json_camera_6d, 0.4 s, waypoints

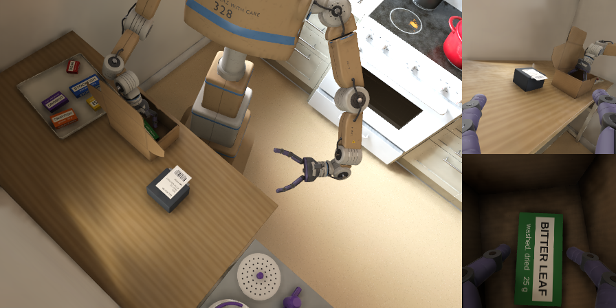R -348 -98 1388, 11 68 72, -75 54 -39, 69, tips 0 -43 146, 0 42 147. L 174 60 1239, -99 2 -12, -4 -99 15, 126, tips 0 75 146, 0 -74 147. Base. Camera 1286, 16 -42 -89
{"right": {"position": [-0.348, -0.098, 1.388], "rotation": [0.655, 0.497, -0.569, -0.747, 0.539, -0.389], "gripper": 0.069, "thumb": [0.000, -0.043, 0.146], "index": [0.000, 0.042, 0.147]}, "left": {"position": [0.174, 0.060, 1.239], "rotation": [0.111, -0.149, -0.983, -0.040, -0.989, 0.146], "gripper": 0.126, "thumb": [0.000, 0.075, 0.146], "index": [0.000, -0.074, 0.147]}, "base": [0.000, 0.000, 0.000]}

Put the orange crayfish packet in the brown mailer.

{"right": {"position": [-0.346, -0.148, 1.305], "rotation": [0.609, 0.387, -0.693, -0.766, 0.515, -0.385], "gripper": 0.072, "thumb": [0.000, -0.044, 0.146], "index": [0.000, 0.044, 0.147]}, "left": {"position": [0.174, 0.060, 1.239], "rotation": [0.109, -0.150, -0.983, -0.040, -0.988, 0.146], "gripper": 0.126, "thumb": [0.000, 0.075, 0.146], "index": [0.000, -0.074, 0.147]}, "base": [0.000, 0.000, 0.000]}
